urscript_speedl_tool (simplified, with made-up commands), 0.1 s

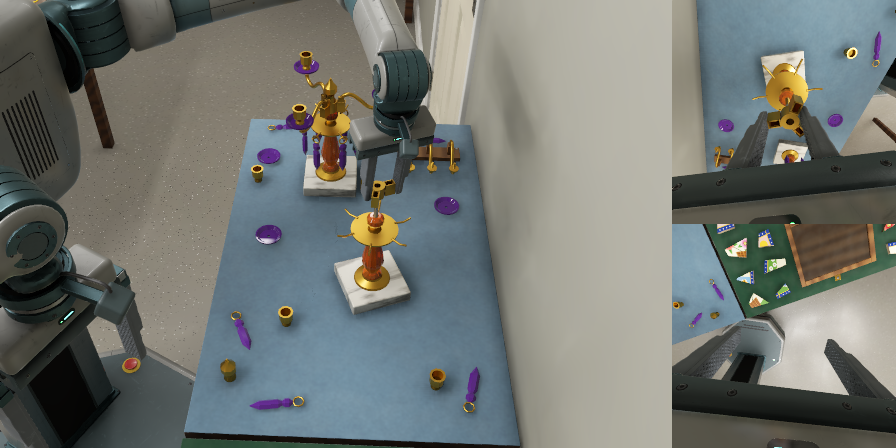R -258 641 383, 0 100 0, -50 0 -87, 128. L 82 807 891, -5 99 16, -95 0 -33, 46. Base. Camera 1821, 0 71 71, 100 0 0

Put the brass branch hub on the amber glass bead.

right: speedl(in_tool([0.000, 0.000, 0.000, 0.00, 0.00, 0.00]), a=5)
right: rq_move(0)
left: speedl(in_tool([0.007, 0.004, 0.043, 0.00, 0.00, 0.00]), a=5)
left: rq_move(182)
set_base([0.000, 0.000, 0.00])
